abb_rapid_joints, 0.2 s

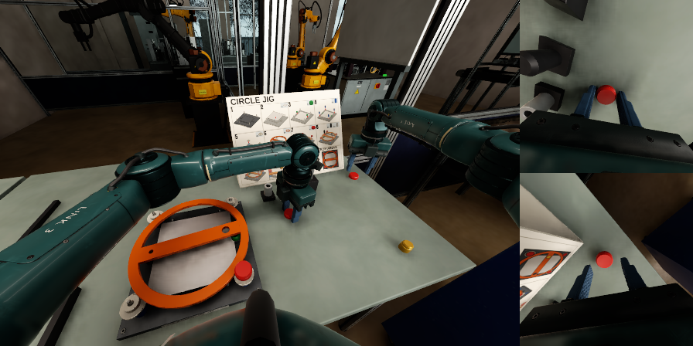R joints 95 32 -103 42 -80 86 -156, 621 -355 892, 0 0 -100, -26 -96 0, 51. L joints 83 -2 -86 75 82 -92 12, 445 -89 862, 0 0 -100, -91 -42 0, 39. Torso joints 324. Base. Head 0 38. Camera 115 0 1265, 79 0 -61, 0 -100 0
T_ROB_R: MoveAbsJ [94.6,32.3,-103.0,41.5,-79.8,86.1,-156.4], vmax, fine, tool0;
T_ROB_R: g_MoveTo 51.1;
T_ROB_L: MoveAbsJ [82.7,-2.1,-86.0,75.0,81.8,-92.4,11.7], vmax, fine, tool0;
T_ROB_L: g_MoveTo 38.5;
Set_torso [324.3];
Set_base [0.0,0.0,0.0];
Set_head [0.1,37.9];

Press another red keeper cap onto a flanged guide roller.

T_ROB_R: MoveAbsJ [94.6,32.3,-103.0,41.4,-79.8,86.1,-156.4], vmax, fine, tool0;
T_ROB_L: MoveAbsJ [82.6,-2.1,-86.0,74.9,81.8,-92.3,11.6], vmax, fine, tool0;
T_ROB_L: g_MoveTo 0.0;
